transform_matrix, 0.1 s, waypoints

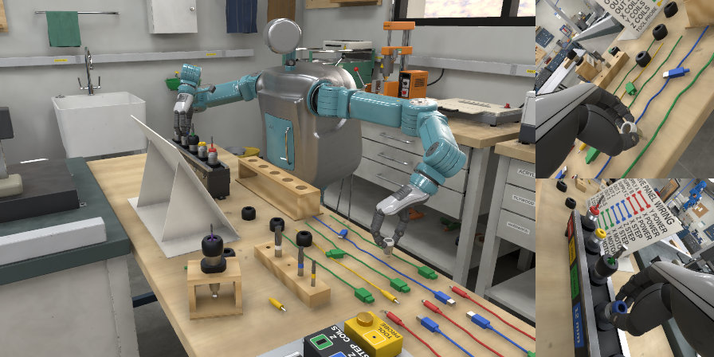R 467 -128 151, 1 0 -100, 71 70 1, 18, tips 16 30 124, 23 63 125, 6 63 124. L 279 716 47, 0 0 -100, -96 27 0, 16, tips 16 -33 123, 24 -63 125, 5 -66 125. Base. Camera 971 1354 521, -47 -82 -34, -87 50 0
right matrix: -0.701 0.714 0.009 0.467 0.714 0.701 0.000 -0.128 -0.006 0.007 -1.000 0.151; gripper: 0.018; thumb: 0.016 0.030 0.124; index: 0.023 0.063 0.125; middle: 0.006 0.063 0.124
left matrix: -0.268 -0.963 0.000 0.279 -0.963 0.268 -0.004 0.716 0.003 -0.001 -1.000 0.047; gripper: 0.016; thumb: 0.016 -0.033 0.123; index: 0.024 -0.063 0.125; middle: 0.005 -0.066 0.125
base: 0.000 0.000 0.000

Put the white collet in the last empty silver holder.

right matrix: -0.707 0.707 0.001 0.467 0.707 0.707 -0.002 -0.128 -0.002 -0.001 -1.000 0.153; gripper: 0.022; thumb: 0.016 0.028 0.124; index: 0.023 0.066 0.125; middle: 0.006 0.066 0.125
left matrix: -0.261 -0.965 0.000 0.300 -0.965 0.261 -0.001 0.668 0.001 0.000 -1.000 0.088; gripper: 0.002; thumb: 0.018 -0.053 0.116; index: 0.022 -0.054 0.122; middle: 0.006 -0.054 0.120
